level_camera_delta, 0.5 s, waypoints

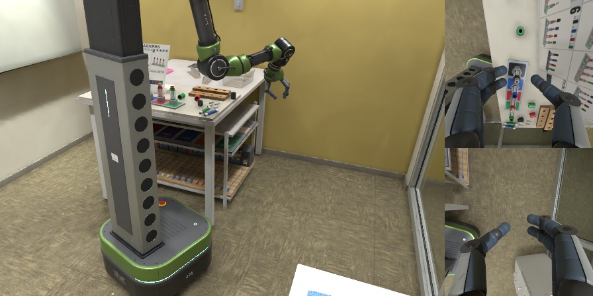R 280 521 1602, 34 92 19, 93 -31 -20, 28, tips 0 -23 145, 12 22 146, -12 21 147. L -563 430 2011, 0 100 0, 44 0 90, 39, tips 0 29 146, 12 -27 147, -12 -27 147. Base. Camera 1437, 1 45 89, 100 -2 0

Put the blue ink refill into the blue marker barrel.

R430536434495577544501t500500500i500500500m500500500 L500500500500500500501t500500500i500500500m500500500 B500500500
